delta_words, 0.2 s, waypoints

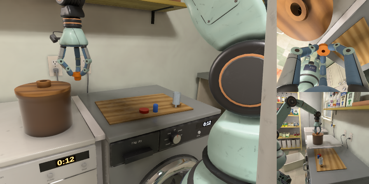R -221 116 634, 1 100 0, 77 -1 64, 30, tips 0 -21 145, 20 12 145, -20 13 145. Base. Camera 328, 1 28 96, 100 -2 0

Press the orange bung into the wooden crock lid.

R left 85 up 27 near 20 tipaway 0 close 14t500529483i465479474m535479474 B500499500
